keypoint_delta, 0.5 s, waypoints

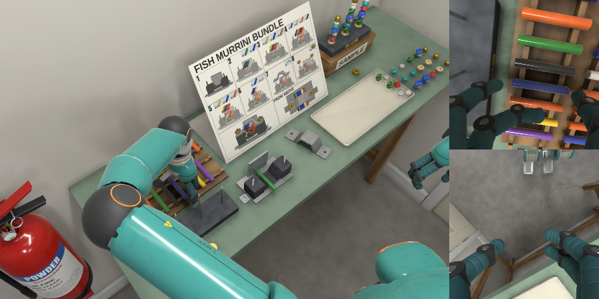R 471 767 449, 0 100 0, -99 0 -11, 50, tips 0 -34 146, 12 33 147, -12 33 147. L -106 888 492, 1 100 -2, -72 2 70, 63, tips 0 70 145, 12 -34 147, -12 15 123. Base. Camera 933, 0 82 57, 100 0 0

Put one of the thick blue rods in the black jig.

R500500500504500500495500499t500500500i500500500m500500500 L499515500497499503504499496t500500500i500500500m500500500
